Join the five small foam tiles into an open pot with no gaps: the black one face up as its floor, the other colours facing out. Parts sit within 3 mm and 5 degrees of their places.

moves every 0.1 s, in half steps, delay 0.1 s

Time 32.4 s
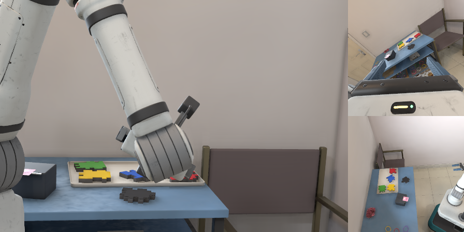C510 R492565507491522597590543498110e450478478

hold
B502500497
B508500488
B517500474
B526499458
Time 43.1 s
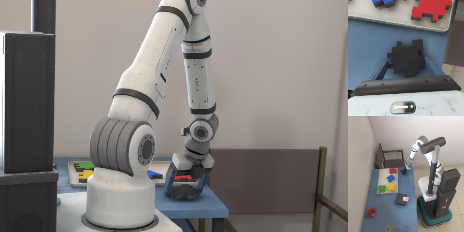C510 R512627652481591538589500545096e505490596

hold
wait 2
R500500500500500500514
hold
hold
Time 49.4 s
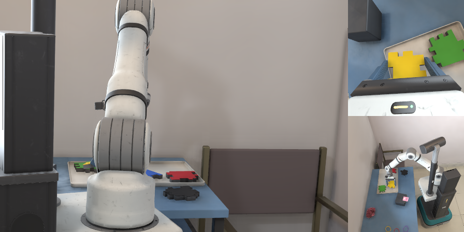C510 R447613681456589488508518598096e475501616

R592462473474530451500
R600470473474530451500
R605478470474530451500
R610486467473530453500
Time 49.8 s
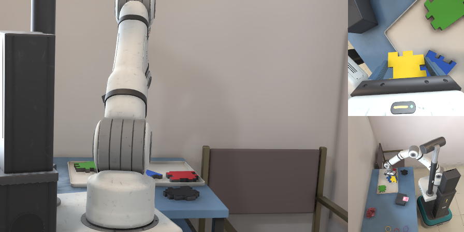C510 R464606677481596479533526591096e476498612

R608494466473530453500
R605500468474530451500
R597506468474532451500
R589510468474532451500
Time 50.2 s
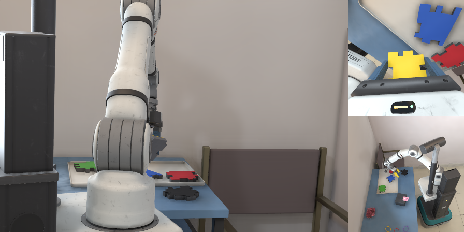C510 R486604671507593464560525576096e479499614

R577514474473530453500
R564518477473528453500
R547518484476526458500
R531516488479522465500
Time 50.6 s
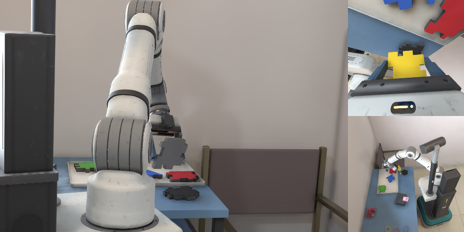C510 R502606666526580445582512556097e482508621

R518510494485516474500
R509508496491508484500
R502502498495504493500
hold
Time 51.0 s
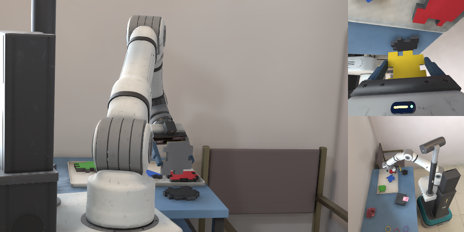C510 R506609664533568434589501545096e482516627

R500500500500500500500
hold
R498502498
R498510498
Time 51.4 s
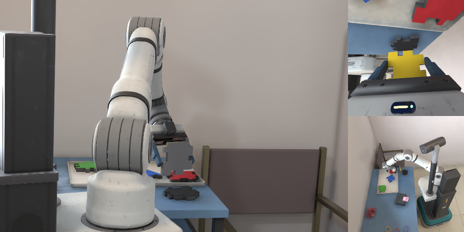C510 R506609664533567433589500545096e482516628

R498518498
R498530498498500500500
R497538497
R498536498
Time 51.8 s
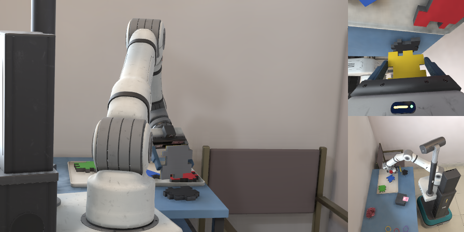C510 R506613664533566433589500545096e482518629

R498528498
R500520500
R500518500
R500516500
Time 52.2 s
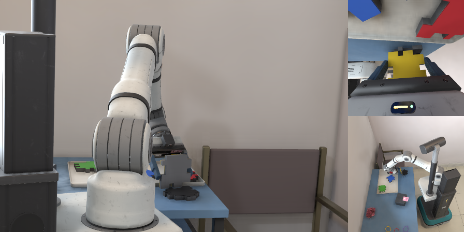C510 R506619664533566433589500545096e482522631

R500516500
R500512500
R500508500
hold
